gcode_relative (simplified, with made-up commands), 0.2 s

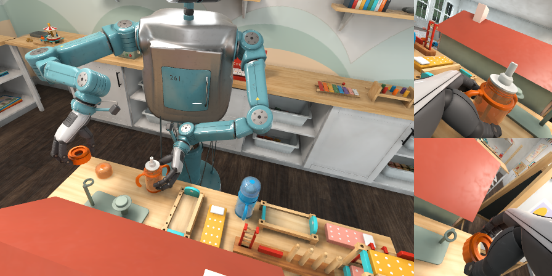R 523 -273 953, 0 0 -100, 82 -58 1, 53, tips 16 11 125, 21 79 125, 4 80 125. L 484 -65 830, 50 -76 -41, -84 -55 0, 53, tips 15 -11 124, 21 -78 125, 4 -79 125. Base. Camera 991 106 1440, -78 0 -63, -5 100 7

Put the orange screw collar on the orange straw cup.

T1 G91 G1 X-5.2 Y26.0 Z2.3 A0.3 B0.0 C8.0 S38.7
T2 G91 G1 X0.0 Y0.0 Z0.0 A0.0 B0.0 C0.0 S37.8
